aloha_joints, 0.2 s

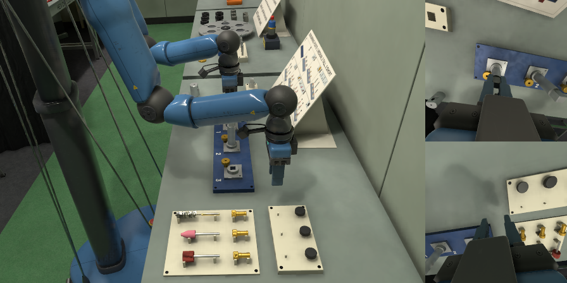R joints 30 10 93 0 -104 -15, 443 -426 90, 0 0 -100, -26 -97 0, 36. L joints -37 14 92 0 -106 22, 431 -48 107, 0 0 -100, -26 -96 0, 15. Torso joints 809. Base. Camera 131 -1085 707, 18 80 -57, 97 -25 -5
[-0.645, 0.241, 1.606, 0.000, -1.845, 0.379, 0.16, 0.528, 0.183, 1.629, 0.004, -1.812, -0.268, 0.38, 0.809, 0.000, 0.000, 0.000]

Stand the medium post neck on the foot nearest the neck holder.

[-0.644, 0.240, 1.581, 0.001, -1.819, 0.379, 0.00, 0.528, 0.183, 1.629, 0.005, -1.812, -0.268, 0.38, 0.809, 0.000, 0.000, 0.000]
